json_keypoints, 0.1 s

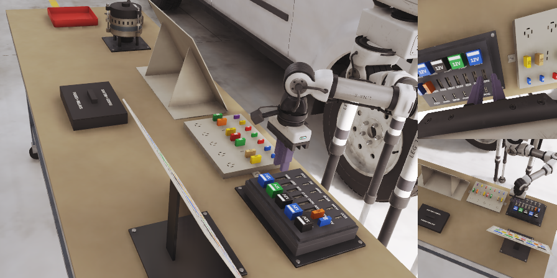R 625 164 72, 0 1 -100, 0 -100 -1, 18. Base. Camera 1222 896 687, -40 -75 -52, -90 42 9
{"arm": {"points": [625.1, 163.6, 191.6, 624.8, 183.3, 71.7, 624.9, 145.4, 71.5]}, "base": [0.0, 0.0, 0.000]}

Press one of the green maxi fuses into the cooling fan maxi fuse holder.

{"arm": {"points": [625.3, 114.2, 191.3, 624.9, 133.2, 71.3, 624.9, 95.3, 71.3]}}
